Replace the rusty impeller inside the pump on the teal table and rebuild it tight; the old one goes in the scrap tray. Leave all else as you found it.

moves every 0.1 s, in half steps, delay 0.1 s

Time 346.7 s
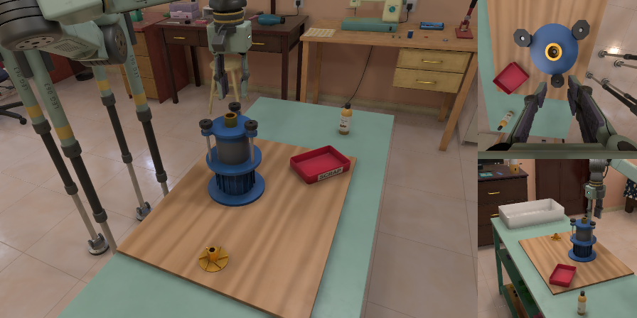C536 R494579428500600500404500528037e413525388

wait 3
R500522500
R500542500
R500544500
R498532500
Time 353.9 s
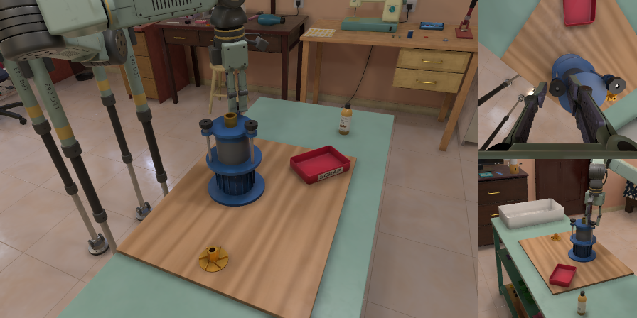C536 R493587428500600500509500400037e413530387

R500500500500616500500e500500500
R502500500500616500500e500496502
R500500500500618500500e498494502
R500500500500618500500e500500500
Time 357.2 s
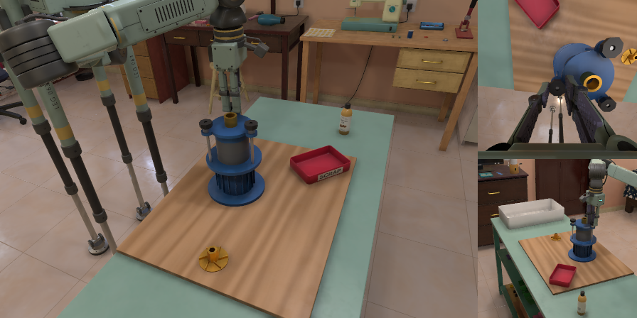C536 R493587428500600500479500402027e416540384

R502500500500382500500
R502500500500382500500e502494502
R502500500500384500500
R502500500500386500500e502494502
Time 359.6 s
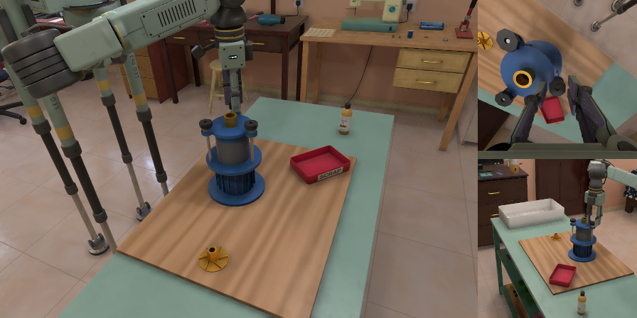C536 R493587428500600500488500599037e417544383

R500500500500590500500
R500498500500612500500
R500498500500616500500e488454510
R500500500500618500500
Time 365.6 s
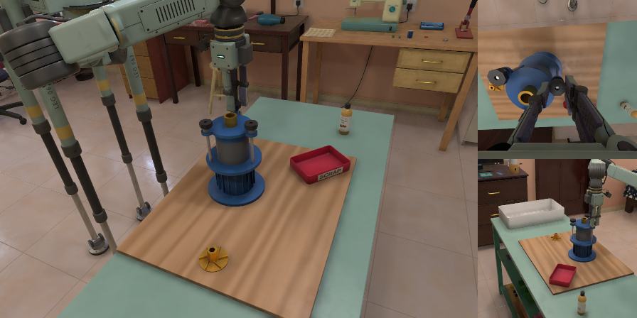C536 R494586428500600500529500596027e416540384

R500492500500430500500
hold
hold
hold
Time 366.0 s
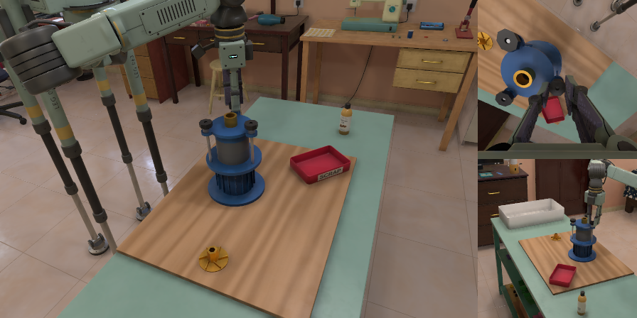C536 R494586428500600500487500599027e417542383

R500492498500500500510
hold
hold
hold
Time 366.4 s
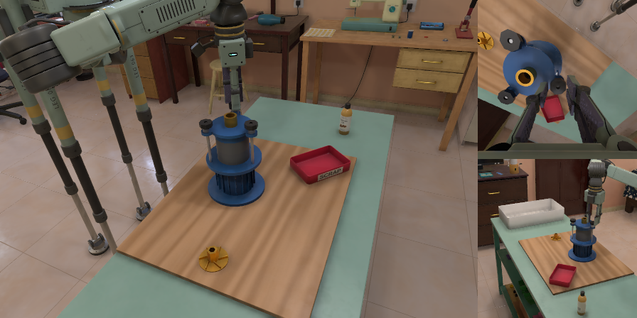C536 R494585428500600500487500599037e417542383

R500502502500526500500
R500502502500570500500
R500502500500602500500
R500502500500614500500
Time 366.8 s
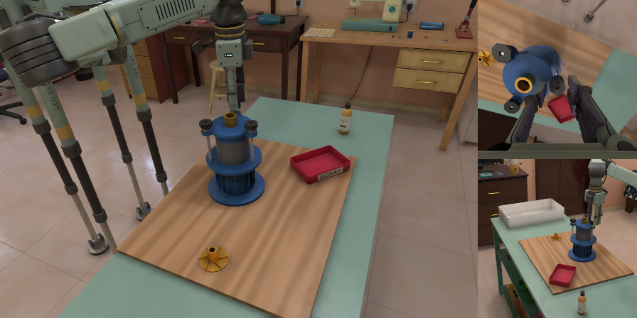C536 R494585428500600500530500596037e415538384

R500502500500616500500
R500500500500616500500e488450514
R500500498500616500500e490470509
R500500500500616500500e495488503
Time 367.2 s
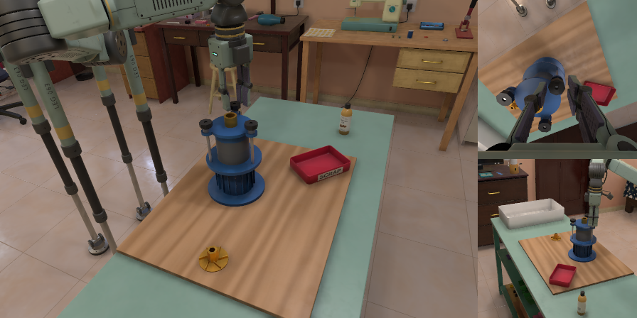C536 R494586428500600500586500550037e414531386

R500502500500616500500e498502500
R500500500500618500500e498500500
R500500500500618500500e498504498
R500500500500616500500e498498500
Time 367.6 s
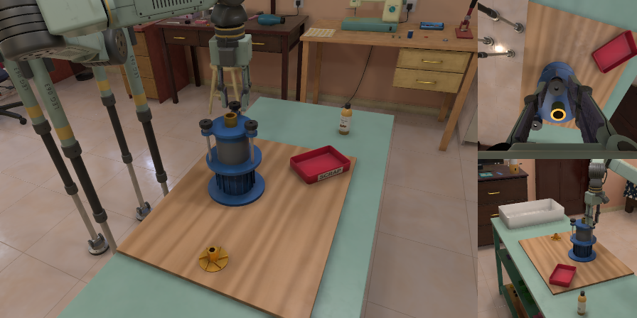C536 R494586428500600500591500459037e413529387

R500502500500616500500e500500500
R500500500500618500500e498500500
R500500500500618500500e500504498
R500500500500616500500e500500500
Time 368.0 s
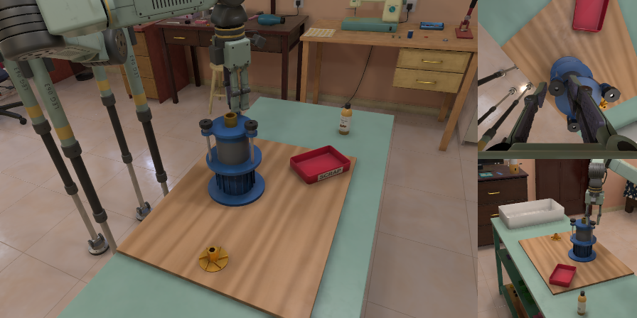C536 R494586428500600500530500405037e413529387

R500502500500616500500e500502500
R498502500500618500500e498500500
R500502500500618500500e498492502
R500500500500616500500e500498500
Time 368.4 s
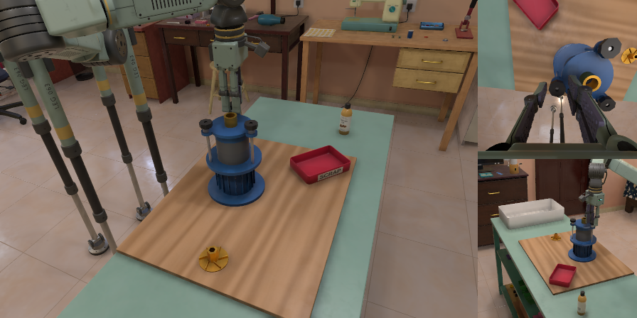C536 R494586428500600500449500414037e413529387

R500500500500618500500e500498502
R500500500500616500500e500504500
R500502500500618500500e500496502
R500502500500618500500e502504498
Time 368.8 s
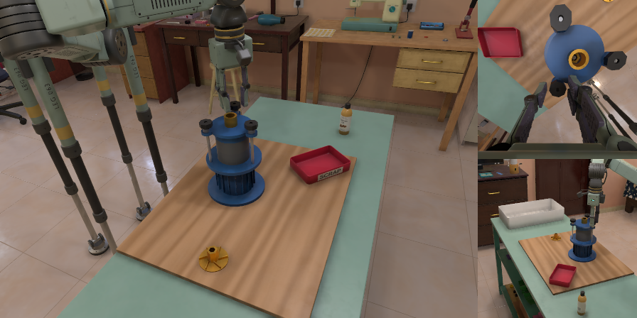C536 R494586428500600500402501482037e413529387

R498500500500616500500e499490504
R500500500500616500500
R500500500500592500463
R500500500500548500500
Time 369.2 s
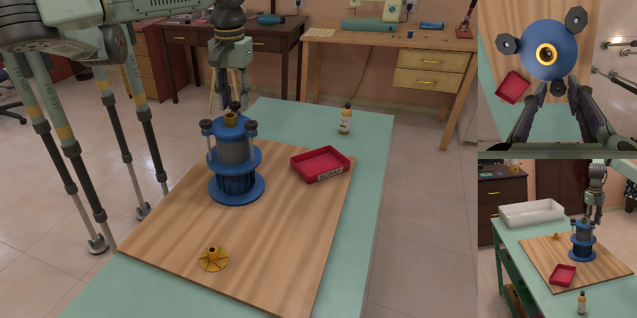C536 R494587428500600500417500556036e412524389

hold
hold
hold
hold
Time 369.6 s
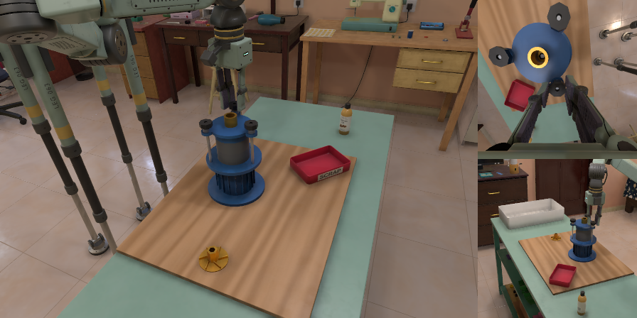C536 R493587428500600500421500562028e412523389

hold
hold
hold
hold
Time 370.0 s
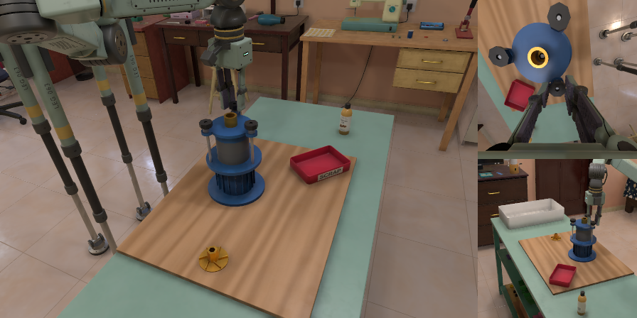C536 R493587428500600500421500562027e412523389

R502500498500452500500
R502500498500404500500e509544483
R502500498500382500500
R502500498500380500500
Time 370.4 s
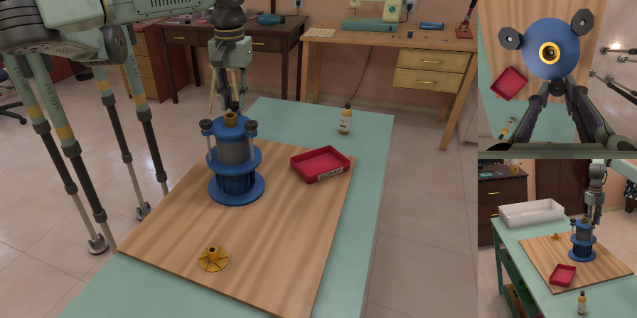C536 R493587428500600500401500514027e413530387

R502500498500380500500
R502500498500382500500e514550486
R502500498500380500500
R502500498500382500500e507520495
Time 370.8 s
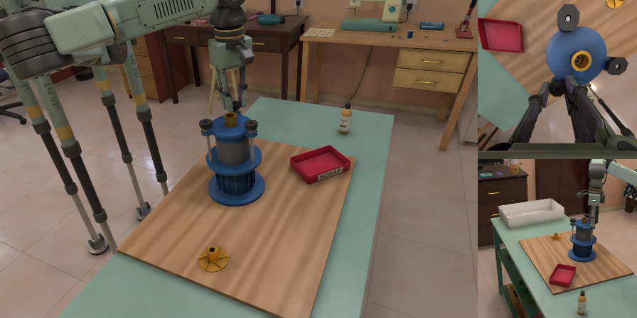C536 R493587428500600500424500434027e416539384

R502500498500382500500e502502500
R502500498500380500500
R502500498500380500500e502500500
R502500500500380500500
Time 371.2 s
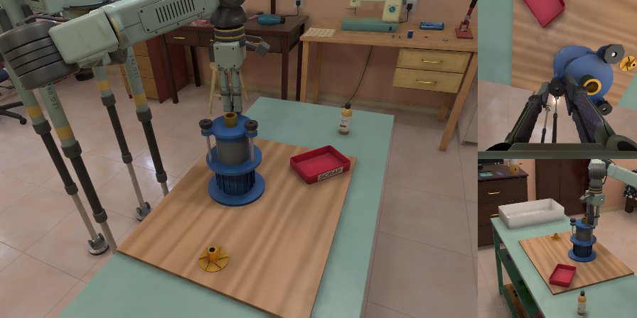C536 R493587428500600500499500400027e416540384

R502500500500380500500e498490502
R502500500500382500500e500494502
R502500500500382500500e496496499
R502500500500380498500e498500500
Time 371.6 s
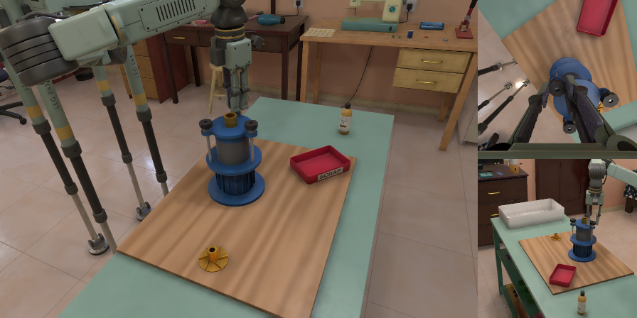C536 R493587428500600500574500433027e416540384

R502500500500382500500
R502500500500384500500e500500500
R502500500500382500500e500500500
R500498500500382500500e498492502
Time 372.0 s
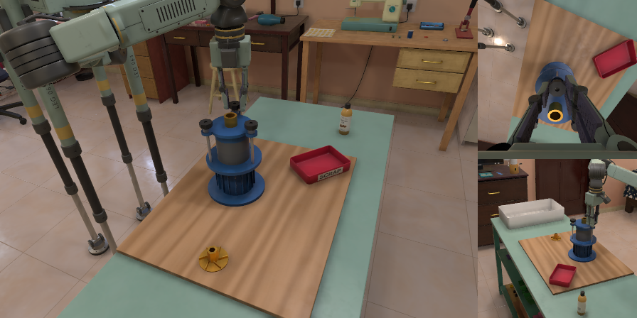C536 R493587428500600500599500511027e416540384

R500498500500382500500e498498500
R500498500500384500500e500502500
R500498500500382500500e500494502
R500496498500382500500
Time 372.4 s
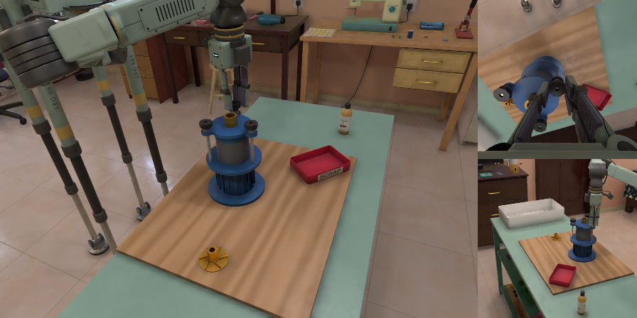C536 R493586428500600500557500582027e416539384

R500496498500384500500e500500500
R500498500500392500500e502496502
R500498500500430500500
R500498500500472500500
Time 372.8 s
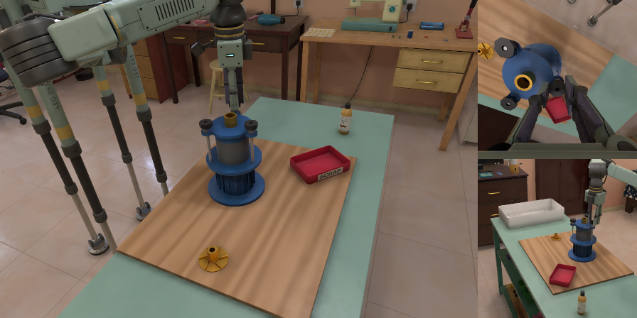C536 R493585428500600500490500599027e416540384

hold
hold
R500482500
R501466504500506500500
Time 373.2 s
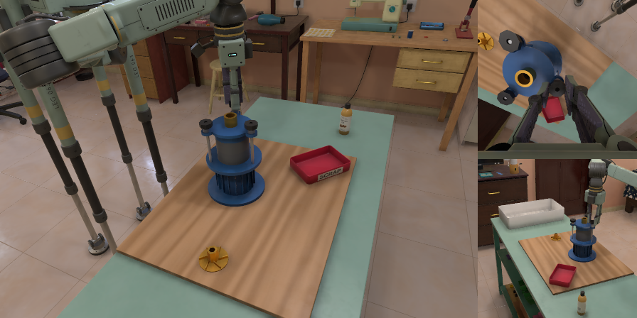C536 R493584428500600500488500599027e416539384

R502468527500524500500
R501484553500546500500
R503512569500570500500e525456518
R502540573502590500500
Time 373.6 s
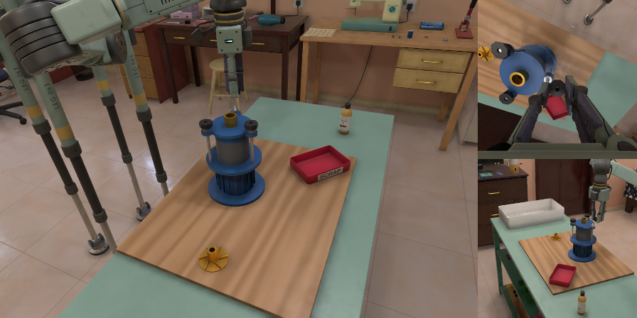C536 R494581437500600499518501598027e420532387

R502566563502604500500
R500580547502610500500
R501586533500614498500e526514500
R500588522500616498500e525526496
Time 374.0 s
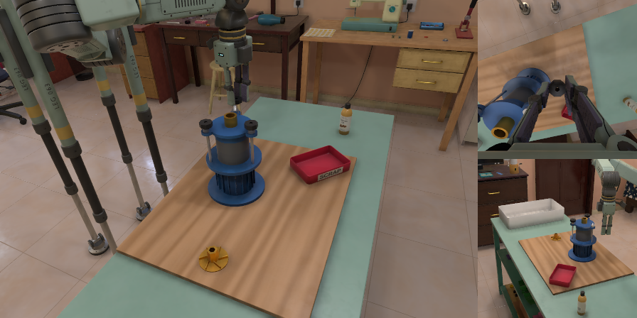C536 R494596448500600499582501558027e426528389

R501592516500616498500
R500594512500616498500
R501598508500612498500
R499606506502608498500
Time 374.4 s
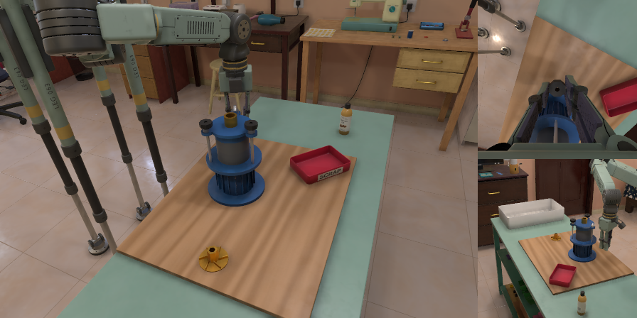C536 R494617450500600500598500478027e432532390

R499602504500582498500
R498590502500552500500
R500564500500526500500
R500538500
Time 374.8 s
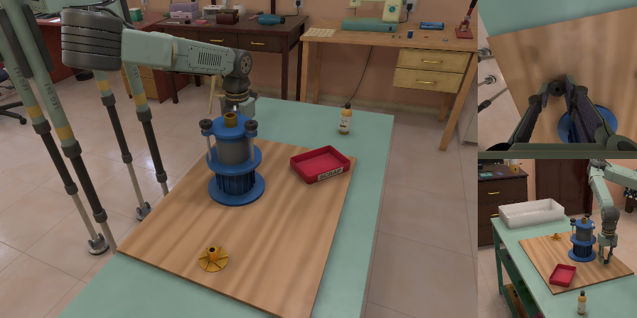C536 R494634451499600500580500440027e437538390

R500516500
hold
hold
R500504500500500500510
hold
